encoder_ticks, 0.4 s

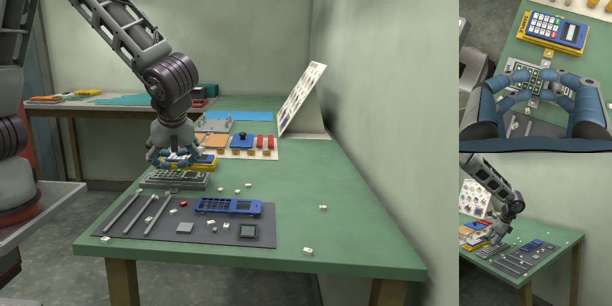R joints 9 20 115 33 66 -47, 744 61 879, -18 54 -83, 95 32 1, 12, tips 18 -14 130, 18 14 131, -18 14 130, -18 -14 131. Torso joints 263. Base. Camera 964 -663 1141, -11 95 -31, 99 12 0
2148,2279,3359,2428,2797,1509,12,18,-14,130,18,14,131,-18,14,130,-18,-14,131,263,0,0,2048

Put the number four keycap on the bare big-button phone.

2203,2343,3234,2172,2945,1206,13,18,-14,130,18,14,131,-18,14,131,-18,-14,131,263,0,0,2048
